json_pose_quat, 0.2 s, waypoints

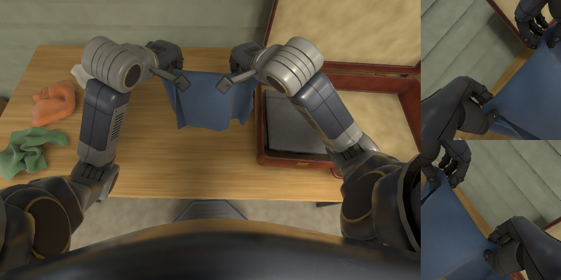R 460 -99 1076, 21 -2 -98, 94 29 19, 3, tips 17 44 121, 21 62 125, 4 62 125, -13 58 122, -28 59 109. L 476 77 1076, 21 -1 -98, -90 40 -20, 3, tips 17 -44 121, 21 -63 125, 4 -62 124, -13 -58 122, -28 -59 109. Base. Head -3 66. Camera 93 -3 1494, 41 -2 -91, -5 -100 0
{"right": {"position": [0.460, -0.099, 1.076], "rotation": [0.089, 0.593, 0.799, 0.055], "gripper": 0.003, "thumb": [0.017, 0.044, 0.121], "index": [0.021, 0.062, 0.125], "middle": [0.004, 0.062, 0.125], "ring": [-0.013, 0.058, 0.122], "little": [-0.028, 0.059, 0.109]}, "left": {"position": [0.476, 0.077, 1.076], "rotation": [0.087, -0.546, 0.831, -0.064], "gripper": 0.003, "thumb": [0.017, -0.044, 0.121], "index": [0.021, -0.063, 0.125], "middle": [0.004, -0.062, 0.124], "ring": [-0.013, -0.058, 0.122], "little": [-0.028, -0.059, 0.109]}, "base": [0.000, 0.000, 0.000], "head": [-0.050, 1.151]}

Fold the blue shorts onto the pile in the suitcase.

{"right": {"position": [0.471, -0.103, 1.096], "gripper": 0.000, "thumb": [0.018, 0.063, 0.112], "index": [0.020, 0.046, 0.120], "middle": [0.004, 0.056, 0.122], "ring": [-0.013, 0.057, 0.121], "little": [-0.027, 0.060, 0.109]}, "left": {"position": [0.488, 0.072, 1.097], "rotation": [0.086, -0.546, 0.831, -0.064], "gripper": 0.000, "thumb": [0.018, -0.063, 0.112], "index": [0.020, -0.046, 0.119], "middle": [0.004, -0.056, 0.122], "ring": [-0.012, -0.058, 0.121]}, "base": [0.000, 0.000, -0.001]}
